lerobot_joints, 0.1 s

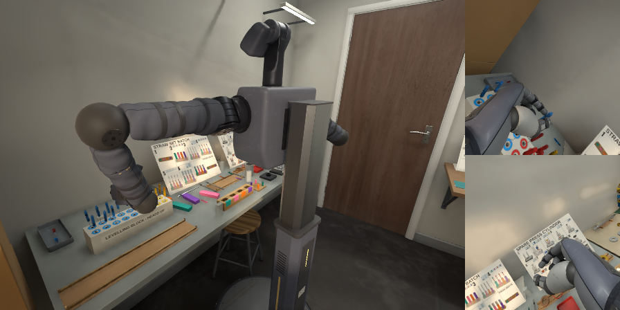R joints -29 54 49 105 104 -51 32, 459 -483 363, 46 78 -42, 86 -50 0, 5, tips 15 32 125, 15 61 125, 7 43 74, -10 40 66, -21 39 59. L joints 58 101 -126 121 104 61 58, 368 446 229, 84 -51 -17, -51 -86 3, 0, tips 15 -36 124, 16 -57 126, 6 -44 72, -10 -41 64, -21 -39 57. Torso joints 802. Base. Camera -468 634 603, 72 -62 -32, -65 -76 1
{"right_j1.pos": -29.3, "right_j2.pos": 54.4, "right_j3.pos": 48.7, "right_j4.pos": 104.5, "right_j5.pos": 104.2, "right_j6.pos": -51.0, "right_j7.pos": 32.4, "right_grip.pos": 5, "right_thumb_x.pos": 14.9, "right_thumb_y.pos": 32.2, "right_thumb_z.pos": 124.5, "right_index_x.pos": 15.4, "right_index_y.pos": 61.3, "right_index_z.pos": 125.1, "right_middle_x.pos": 6.6, "right_middle_y.pos": 43.4, "right_middle_z.pos": 74.4, "right_ring_x.pos": -9.7, "right_ring_y.pos": 40.4, "right_ring_z.pos": 65.6, "right_little_x.pos": -21.2, "right_little_y.pos": 39.3, "right_little_z.pos": 59.5, "left_j1.pos": 58.4, "left_j2.pos": 101.2, "left_j3.pos": -125.9, "left_j4.pos": 120.8, "left_j5.pos": 103.6, "left_j6.pos": 61.3, "left_j7.pos": 57.7, "left_grip.pos": 0, "left_thumb_x.pos": 15.2, "left_thumb_y.pos": -36.3, "left_thumb_z.pos": 124.3, "left_index_x.pos": 15.9, "left_index_y.pos": -56.5, "left_index_z.pos": 125.7, "left_middle_x.pos": 5.9, "left_middle_y.pos": -43.6, "left_middle_z.pos": 71.6, "left_ring_x.pos": -10.0, "left_ring_y.pos": -40.5, "left_ring_z.pos": 63.7, "left_little_x.pos": -21.5, "left_little_y.pos": -38.9, "left_little_z.pos": 57.4, "t1.pos": 801.8, "forward.pos": 0.0, "left.pos": 0.0, "turn_left.pos": 0.0}

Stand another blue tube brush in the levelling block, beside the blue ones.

{"right_j1.pos": -29.3, "right_j2.pos": 54.4, "right_j3.pos": 48.7, "right_j4.pos": 104.5, "right_j5.pos": 104.2, "right_j6.pos": -51.0, "right_j7.pos": 32.3, "right_grip.pos": 6, "right_thumb_x.pos": 15.0, "right_thumb_y.pos": 32.4, "right_thumb_z.pos": 124.6, "right_index_x.pos": 15.2, "right_index_y.pos": 61.7, "right_index_z.pos": 125.1, "right_middle_x.pos": 6.6, "right_middle_y.pos": 43.3, "right_middle_z.pos": 74.4, "right_ring_x.pos": -9.8, "right_ring_y.pos": 40.4, "right_ring_z.pos": 65.2, "right_little_x.pos": -21.0, "right_little_y.pos": 39.3, "right_little_z.pos": 59.6, "left_j1.pos": 57.7, "left_j2.pos": 97.4, "left_j3.pos": -127.8, "left_j4.pos": 118.0, "left_j5.pos": 103.5, "left_j6.pos": 65.1, "left_j7.pos": 59.7, "left_grip.pos": 0, "left_thumb_x.pos": 15.4, "left_thumb_y.pos": -38.2, "left_thumb_z.pos": 124.3, "left_index_x.pos": 16.3, "left_index_y.pos": -53.8, "left_index_z.pos": 124.9, "left_middle_x.pos": 5.9, "left_middle_y.pos": -43.6, "left_middle_z.pos": 71.5, "left_ring_x.pos": -10.0, "left_ring_y.pos": -40.6, "left_ring_z.pos": 63.5, "left_little_x.pos": -21.2, "left_little_y.pos": -38.9, "left_little_z.pos": 57.3, "t1.pos": 801.8, "forward.pos": 0.0, "left.pos": 0.0, "turn_left.pos": 0.0}
